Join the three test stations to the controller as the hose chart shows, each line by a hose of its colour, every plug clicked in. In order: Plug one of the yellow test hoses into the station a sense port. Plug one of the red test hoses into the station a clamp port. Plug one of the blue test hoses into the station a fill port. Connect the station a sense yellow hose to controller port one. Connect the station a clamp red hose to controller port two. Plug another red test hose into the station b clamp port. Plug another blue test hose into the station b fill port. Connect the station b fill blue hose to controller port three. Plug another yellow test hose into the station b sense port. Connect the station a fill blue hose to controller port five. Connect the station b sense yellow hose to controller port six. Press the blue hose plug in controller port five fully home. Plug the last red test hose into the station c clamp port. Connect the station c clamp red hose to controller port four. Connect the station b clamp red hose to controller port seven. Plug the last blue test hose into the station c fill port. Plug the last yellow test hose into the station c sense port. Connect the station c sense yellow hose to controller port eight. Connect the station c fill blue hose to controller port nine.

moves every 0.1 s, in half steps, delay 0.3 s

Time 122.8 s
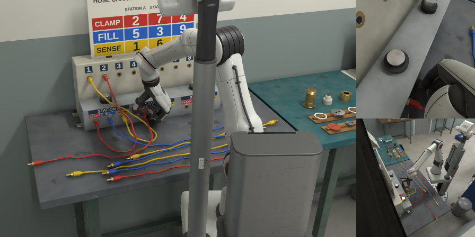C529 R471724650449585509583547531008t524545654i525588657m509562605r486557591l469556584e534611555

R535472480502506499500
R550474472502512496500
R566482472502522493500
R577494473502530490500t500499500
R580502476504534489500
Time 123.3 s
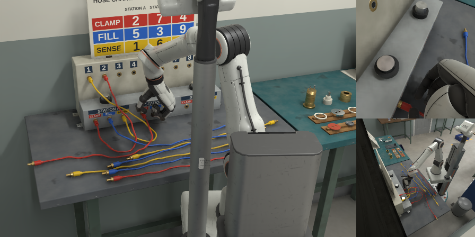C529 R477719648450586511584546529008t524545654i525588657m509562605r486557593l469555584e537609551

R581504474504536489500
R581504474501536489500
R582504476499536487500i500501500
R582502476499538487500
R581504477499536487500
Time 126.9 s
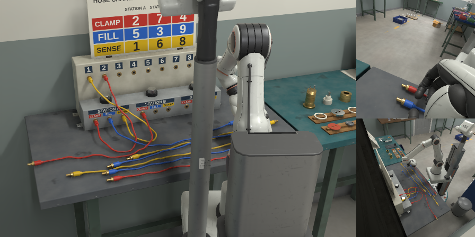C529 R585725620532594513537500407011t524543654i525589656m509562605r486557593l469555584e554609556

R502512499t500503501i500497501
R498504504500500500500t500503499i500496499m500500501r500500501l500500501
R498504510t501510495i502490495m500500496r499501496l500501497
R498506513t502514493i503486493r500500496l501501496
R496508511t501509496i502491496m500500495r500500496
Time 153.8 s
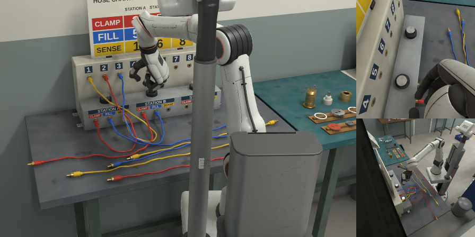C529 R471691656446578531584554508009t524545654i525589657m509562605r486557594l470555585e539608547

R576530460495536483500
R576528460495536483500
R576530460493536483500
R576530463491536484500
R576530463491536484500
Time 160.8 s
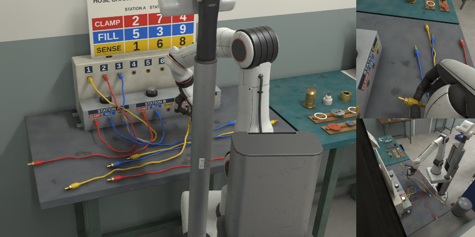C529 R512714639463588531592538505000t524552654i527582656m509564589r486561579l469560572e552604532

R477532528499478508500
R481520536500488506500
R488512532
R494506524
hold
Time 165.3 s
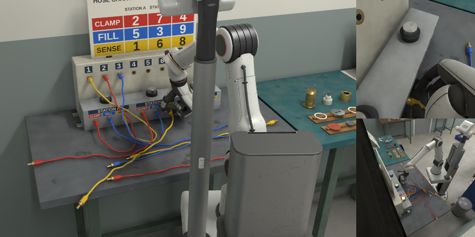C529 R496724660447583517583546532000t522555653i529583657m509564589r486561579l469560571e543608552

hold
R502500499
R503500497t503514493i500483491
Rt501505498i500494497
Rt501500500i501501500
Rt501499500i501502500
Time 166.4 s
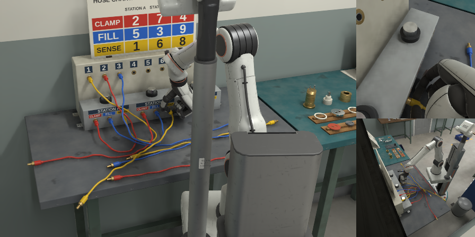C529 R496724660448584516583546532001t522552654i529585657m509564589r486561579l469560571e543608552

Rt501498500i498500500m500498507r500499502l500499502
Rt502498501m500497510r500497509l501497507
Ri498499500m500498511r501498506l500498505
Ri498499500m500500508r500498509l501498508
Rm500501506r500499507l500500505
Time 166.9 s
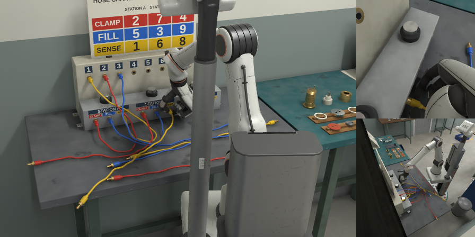C529 R496724660448584516583546532007t522547654i527589657m509562593r486560580l468559573e543608552

Rr499499506
R503496497l501500502
R509488492m500500501r500500502
R518478484t501499500i500500499
R531472478500506497500l500499501
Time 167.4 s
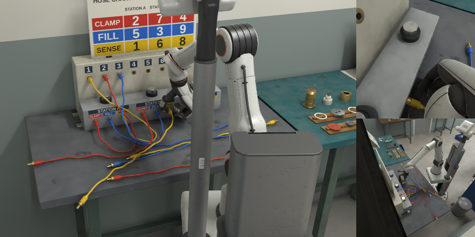C529 R496724660448584516583546532008t524546655i525588657m509562605r486557592l469557582e543608552

R540472479502514496500l500499501
R545482485502524493500
R546496489501530489500i500501500l501500501
R546502492501534486500
R547504493501538486500
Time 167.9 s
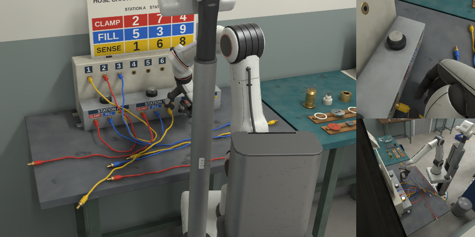C529 R503719656451584521586544526008t525545655i525588656m509562605r486557594l469555584e546606546

R546504495501538486500
R546504495501536486500t500499500
R546502495498536486500
R546504495498538486500
R547504496498538486500
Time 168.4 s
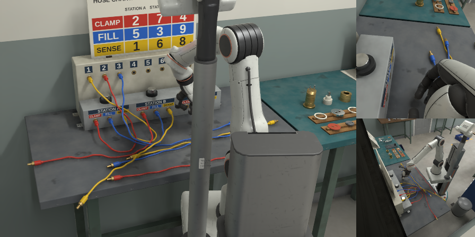C529 R517719655470589535594533497009t525545655i525589656m509562605r486557594l470556585e546606546

R547504499497536487500
R547504499494536487500
R546506497494538487500
R546504497494538487500
R547504499494538487500t500499500i499501500
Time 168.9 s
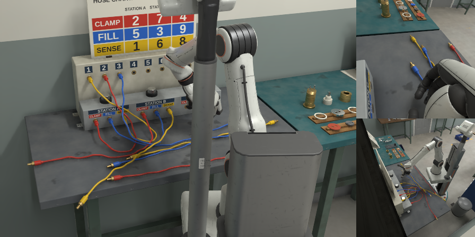C529 R530720655493592539591522465010t525544655i525589656m509562605r486557594l470556585e543609553

R548504500492536488500
R548506500492536488500
R550504499491536489500
R547504499492536491500t500499500
R538504501493528492500
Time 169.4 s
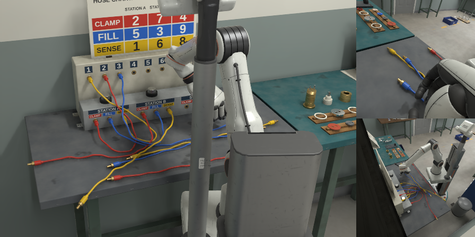C529 R543721654516594531575509435011t524544655i525590656m509562605r486557594l470556585e540614565

R528504502495520494500
R516500500497512497500
R506500498499504498500
R502498499
hold
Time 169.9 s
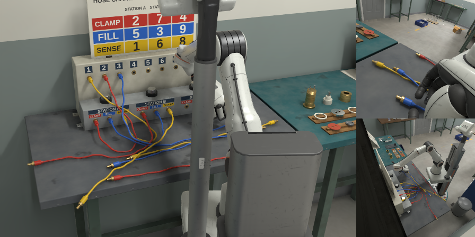C529 R554723654529594519556500417012t524543654i525590656m509562605r486557594l470556585e540621576

R503500497t500501500
R512508492t500503499i500497499m500500499r500500499l500500499
R522518489t500502500i500498500m500500501l500500501
R524524487t500502499i500498499m499500500l500500499
R518526490t501507498i501494498m500500497r500500496l500500497
R510524494t500499500i500499500m500501500r500499500l501500500
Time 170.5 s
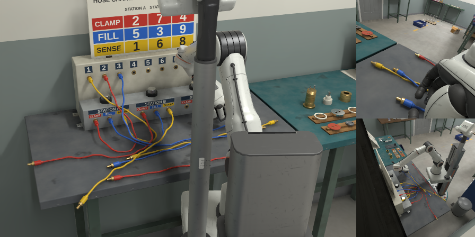C529 R555724653529594519556499417010t524544654i525589656m509562605r486557594l470556584e541621577

R505520496t500502499i500496499m500500499r500500499l501500499
R500514497t499499502i500500502m500500503r500500502l500500502
R500510497t500501501i500498500m500500501l500500501
R500510497t501508498i502492497m500500498r500501498l500500498
R502510499t502515494i503486493m500500495r500500496l501501496
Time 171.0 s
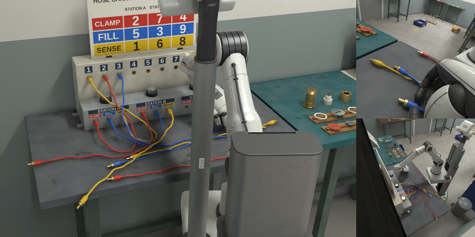C529 R559730652529594519556499417006t525547653i525586656m509562604r486557592l470555583e541622578

Rt501511496i502490496r500500496
Rt500506498i500495498m500500495r500500496l501501496
Rt500509497i500491496m500500496r500500496
Rt501514494i502487493m500500496r500501496l501501497
Rm500500496r499501496l500501497
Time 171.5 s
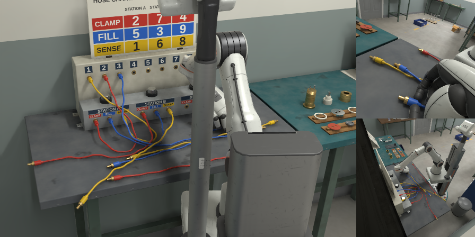C529 R558732652529594519556500417000t525551652i527582655m509561600r486557589l470556580e541622579

Rt502515494i503486493m500500496r499501496l500501497
Rt501515494m500500496r499501496l500501497
Rm500501497r500501497l500501497
hold
R503502497m500502498r500502498l500501499
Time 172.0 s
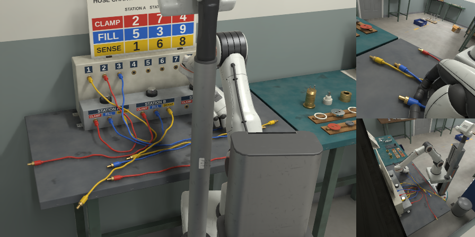C529 R558732652529594519556500417000t525551652i526581655m509562594r486558583l470558575e541622578

R503498497
R505488496
R503474497
R498456494503496500500t502511496i501489495m500500499r499501499
R489442491505490503500t501506498i500493497m500501498r499502498l500500499
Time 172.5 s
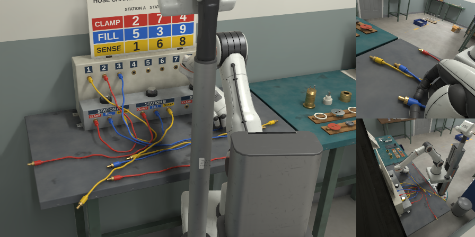C529 R558732652529594519556499417000t525552653i527581655m509564590r486560580l469560572e541622578

R477432486508482506500t501505498i500494497m500501499r500501499
R466432479509474508500t502507497i501492496
R458430476511470512500t502510496i502491496l501500501
R458430476511470512500t502512495i502489495m500499501
R456432477511468512500t502513494i502487494
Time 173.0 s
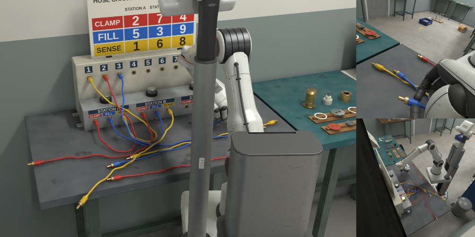C529 R556720650525594524562504422001t524551654i526582656m509565588r485562578l468560571e543616569

R450440480509468513500t502514493i502486492
R441452485509468516500t502515493i503485492
R433468490507470517500t502517493i503484492
R427476492506470516500
R425476494506468516500
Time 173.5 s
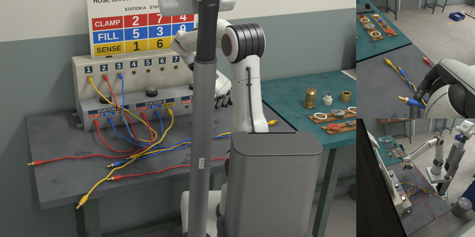C529 R542703645505592538581519445000t525552654i526581656m509564589r486561579l469560572e548606545

R427476495505466517500
R427476495503466519500
R428476497503468519500
R426476498504468520500
R429480504502468520500
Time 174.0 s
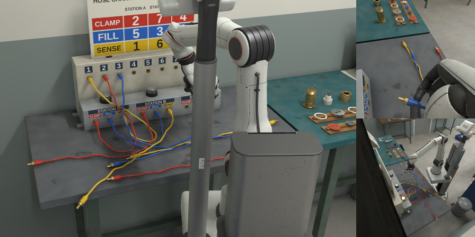C529 R521695644479589541590534472000t524552654i526581656m509564589r486561579l469560572e551604535

R431482515500466521500
R437486534499466520500
R443490553499466520500
R446496563497468518500
R449496566497468518500
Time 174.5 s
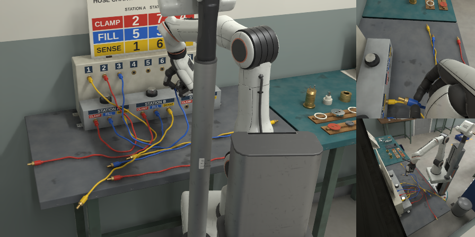C529 R499690644454583532587549500000t524552654i526581656m509564589r486561579l469560572e552604532

R456498562499476517500
R469502559499484511500
R481506548501492507500
R489506536
R496502520
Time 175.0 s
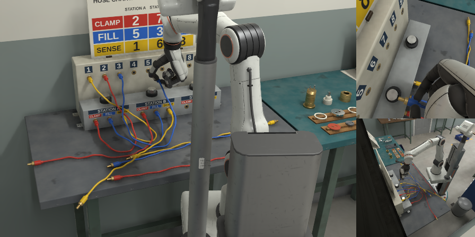C529 R483688658435575514576562521000t524552654i526581656m509564589r486561579l469560572e546606546

R501500507t504514493i503485492
R503498500t503510496i502489495m500501499l500500499
Rt502507497i501493497
Rt502507497l501500500
R500496506499502498500
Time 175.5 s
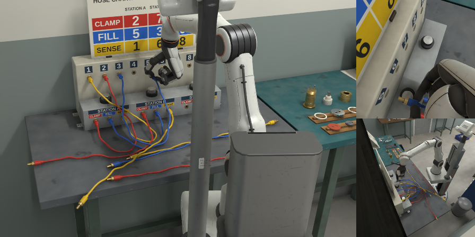C529 R479690667433573511573564524000t524552654i526581656m509564589r486561579l469560572e543609554

R493494517495504497500m500499501
R492494521493504498500
R493496519496502498500t502508496i502492495
R496496514t502510496i502490495r499500500
R496498511t502509496i502491495
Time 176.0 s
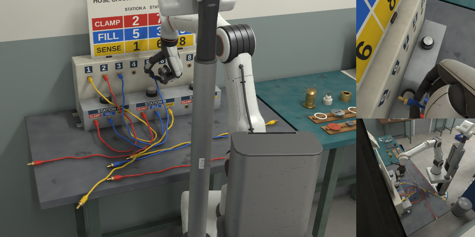C529 R478689668434574511574563522000t525551654i526582657m509564588r486561579l469560572e541610556

R498498510t501507497i501493497
R499496508
R501498504
R501498502
hold
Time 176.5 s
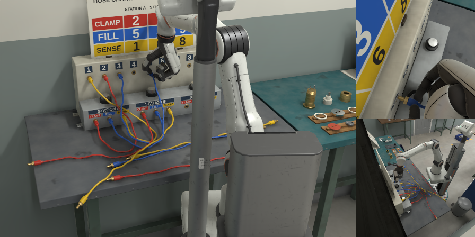C529 R477689673434575510575563520000t525551654i526582656m509564589r485561579l469560572e539613562

hold
hold
R500496506504494502500t503508497i502491496
R496496514508488503500t503509496i502491495
R493494519508490503500t503512495i502488494
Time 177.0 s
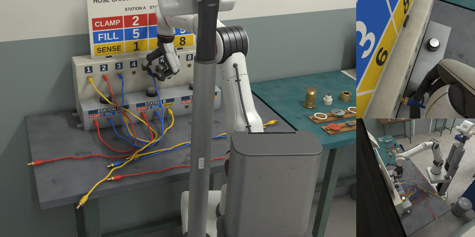C529 R476689674434575510575563520000t524551654i526582657m509564589r485561579l469560572e538613562

R490494519t503514494i502486493
R489492518t503515493i503485492
R489492518t505517491i504483490
R491494514t504519490i504480489
Rt504520490i503479488
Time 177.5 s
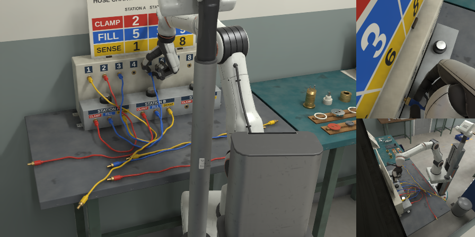C529 R475689676433573509573563527000t524552654i526582656m509564589r485561579l469560572e538614563

R492492507
Rt505519489
hold
hold
R499498498
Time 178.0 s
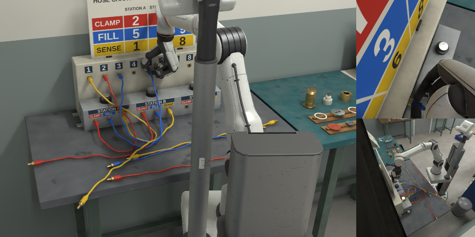C529 R474688678433573510573563526000t522553654i525583657m509564589r485561579l469560572e538615565

R505502493
R508502491
hold
R503500495
R500500500
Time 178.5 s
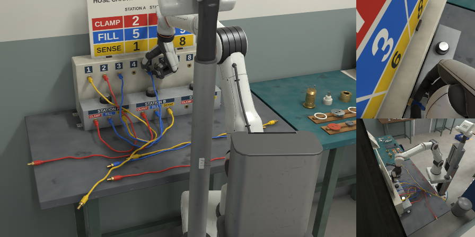C529 R474688678432573510572563527000t523553654i525582657m509564589r485561579l469560572e538614564

R500500503
hold
hold
R502500499t503519489i504480488
R503500497t501510495i502490495
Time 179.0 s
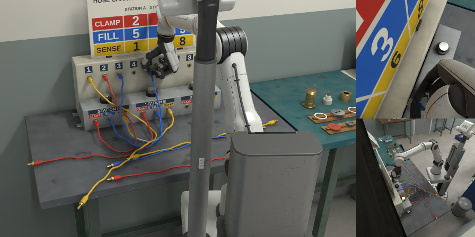C529 R475688678432573510572563527000t524552654i526582657m509564589r485561579l469560572e538614565

Rt499500500i499500500l500500501
Rt500499500i499501500l500500501
Rt500498500i499502500l501500500
Rt501497500i500503500l501500500
Rt500496500i499504500
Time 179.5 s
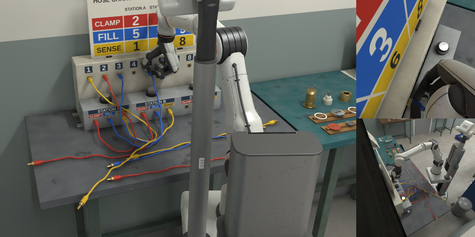C529 R475689678432573510572563527000t523552654i526582657m509564589r485561579l468560572e538614564

Rt501495500i500504500m500499507r500500504l500500503
Rt501497500m500497510r500499506l501497507
Ri500501500m500498511r501495507l502496509
Rm500500508r501497508l501498505
Rm500501506r500500505l501500502
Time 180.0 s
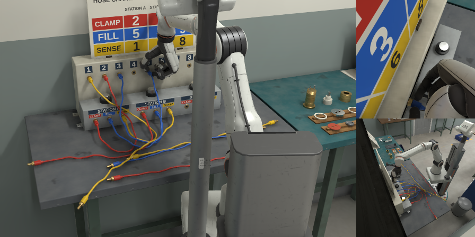C529 R475689678432573510572563527007t524546654i525587657m509563593r485561581l468560574e538614565

Rr500501505l501500502
Rr500500503l501499504
hold
Rm500500501r500499502
R508492493
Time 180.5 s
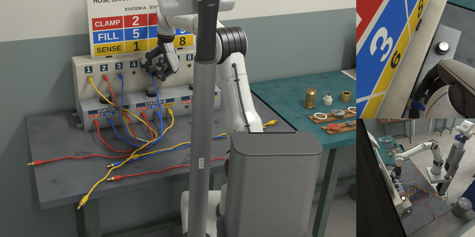C529 R475689678432573510572563527008t524546654i525588657m509562604r486558592l470556582e538614565

R516484488
R526472475500496500500
R531464460500492497500t500499501
R525458438502482493500i499501500
R512456420505474490500i500501500
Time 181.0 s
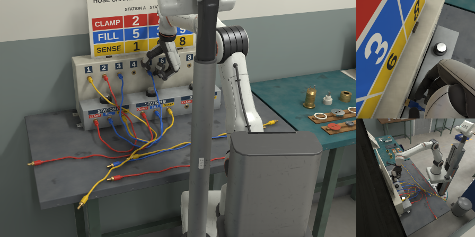C529 R477687677432573510572563528008t524546654i525588657m509562605r486557594l470555585e539614563

R505456408505468488500t500499500i500502500
R502456402505466488500t500500499i500500499
R501458401505464488500t500498500i499501500
R498460401506464489500
R488468401508464488500i500501500
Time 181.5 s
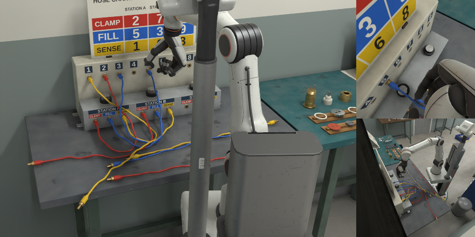C529 R481676657437578499569557545010t524544655i525589657m509562605r486557594l470555585e545607548

R474480400509464489500
R461492401508464491500
R457496402508466491500
R455498403509466492500
R454498402509464495500
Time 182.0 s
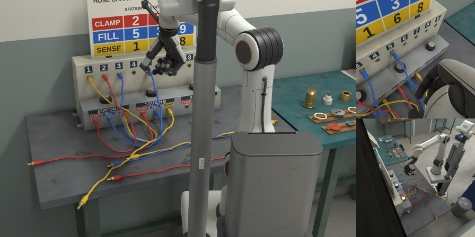C529 R478669630447584487555545570012t524543655i525590656m509562605r486557594l470555585e554603528

R457498402509464495500
R457498402510464496500
R461514409510466496500
R466536416510466496500
R472556426510466499500
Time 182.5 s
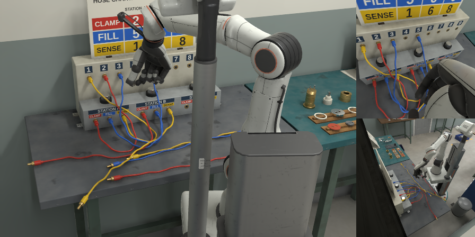C529 R466669604459589481533534588012t524543655i525590656m509562605r486557594l470555585e564604518

R475570432511466501500
R477578435511466501500
R478580432511466501500
R478580432511466504500
R479580433511466504500
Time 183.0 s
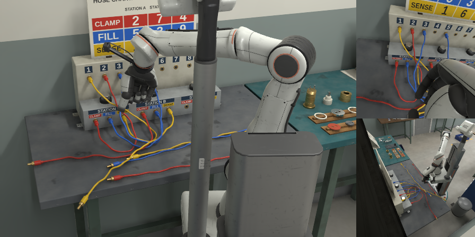C529 R458682583468593481504522598012t524543655i525590656m509562605r486557594l470555585e573605516

R480580432511466504500
R479580433511466506500
R479580433511466506500
R479580433511466506500
R483570441509472508500
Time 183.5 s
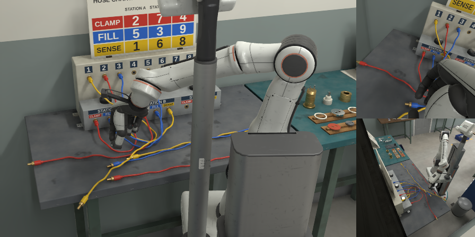C529 R452704564474595483472510595012t524543655i525590656m509562605r486557594l470555585e577606519

R489556454507478508500
R493534471502486506500
hold
hold
hold
